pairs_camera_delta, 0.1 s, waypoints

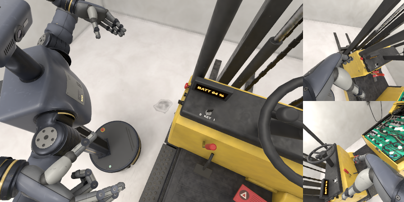R -98 127 297, 72 -34 60, 53 83 -17, 96, tips 15 -12 123, 24 105 124, 6 106 125, -10 40 71, -21 38 63. L -149 -253 525, 55 83 9, -61 47 -64, 96, tips 15 12 123, 21 -106 124, 4 -106 125, -13 -107 122, -28 -104 102. Camera 1766, -4 -46 -89

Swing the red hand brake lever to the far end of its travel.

R: position x=+3 y=+0 z=+0 thumb thumb_x=+0 thumb_y=+5 thumb_z=+1 index index_x=+0 index_y=-6 index_z=+0 middle middle_x=+0 middle_y=-5 middle_z=+0 ring ring_x=+0 ring_y=+0 ring_z=-5 little little_x=+0 little_y=+0 little_z=-2
